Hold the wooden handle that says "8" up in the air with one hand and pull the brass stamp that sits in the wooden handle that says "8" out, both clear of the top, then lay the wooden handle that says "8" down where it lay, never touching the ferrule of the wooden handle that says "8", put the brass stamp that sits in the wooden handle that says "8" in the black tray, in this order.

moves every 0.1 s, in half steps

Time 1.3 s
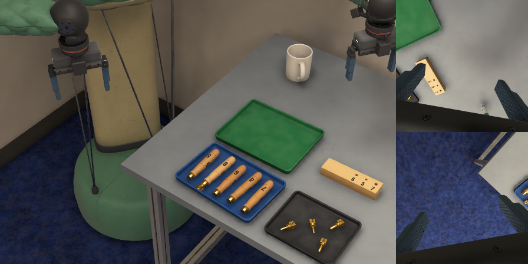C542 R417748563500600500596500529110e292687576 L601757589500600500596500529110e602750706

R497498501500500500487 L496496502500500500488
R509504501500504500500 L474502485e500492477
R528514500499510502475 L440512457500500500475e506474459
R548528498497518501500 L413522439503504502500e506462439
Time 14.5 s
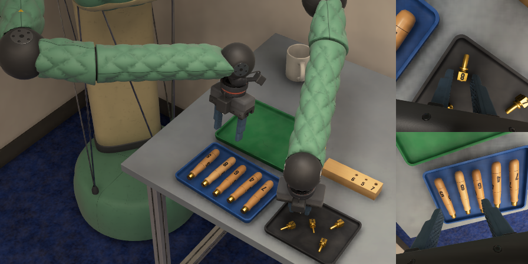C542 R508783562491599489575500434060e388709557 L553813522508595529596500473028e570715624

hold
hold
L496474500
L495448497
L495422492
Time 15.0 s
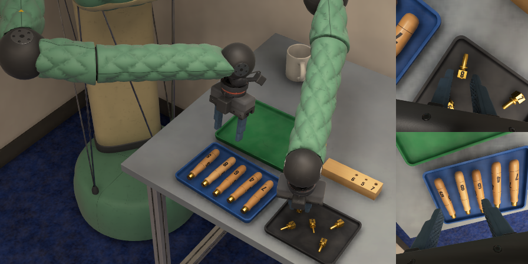C542 R508783562491599489575500434060e388709557 L552808521508595529596500473028e571713624

R498496503 L495412492500500500532e486468480
L494404490e484462476
L493406491
L494426494
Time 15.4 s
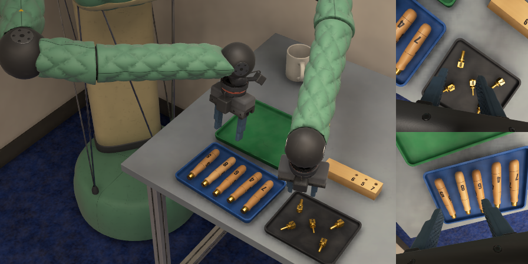C542 R508783562491599489575500434060e388709557 L552790519508595529596500473056e573703624

L496444495
L497468498
L497486501
hold
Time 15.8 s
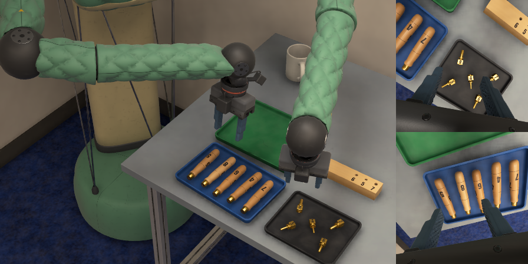C542 R508783562491599489575500434060e388709557 L551783518508595529596500473060e573700624

hold
hold
hold
hold
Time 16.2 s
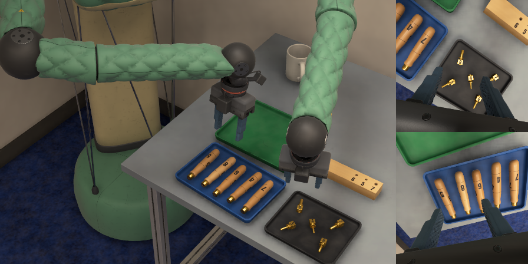C542 R508783562491599489575500434060e388709557 L551783518508595529596500473060e573700624

hold
hold
hold
hold
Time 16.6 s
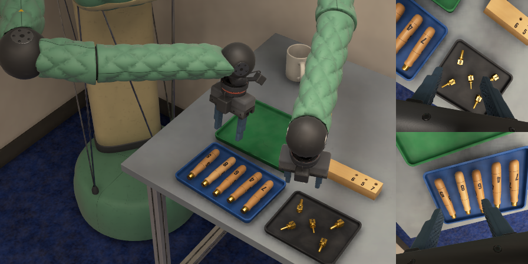C542 R508783562491599489575500434060e388709557 L551783518508595529596500473060e573700624

done
